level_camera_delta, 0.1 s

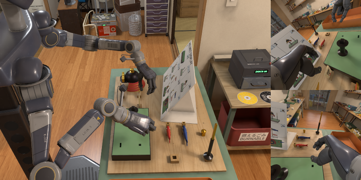R 16 795 731, 18 88 43, 94 -2 -35, 27, tips 15 26 124, 23 68 125, 6 68 125, -10 40 66, -21 39 60. L 26 822 1007, -8 97 -23, -75 10 65, 36, tips 15 -21 124, 24 -72 125, 6 -72 125, -10 -40 66, -21 -39 60. Base. Camera 975, -2 63 78, 100 3 0

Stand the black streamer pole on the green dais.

R549506484498503502501t500499500i500500500m500501500r500500500l500500500 L501500500500500500501t500501500i500500499m500500500r500500501l500500500 B500500500
